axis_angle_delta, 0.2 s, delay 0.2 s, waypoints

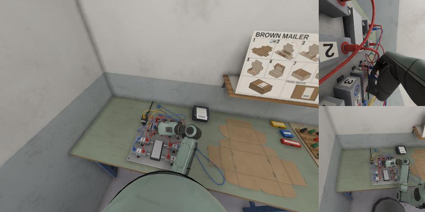R 564 43 76, 72 25 -65, -26 96 8, 0, tips 21 41 129, 25 66 131, 8 54 77, -14 51 69. Base. Head 7 46. Camera 110 10 755, 69 8 -72, 11 -99 0

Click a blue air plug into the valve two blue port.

position: -0.7 -0.2 -0.1; rotation: -0.81 -0.59 0.00 0.4; thumb: 0.1 0.8 -0.3; index: 0.1 -0.6 -0.3; middle: 0.0 0.0 0.0; ring: 0.0 0.0 0.0
base: 0.0 0.0 0.0
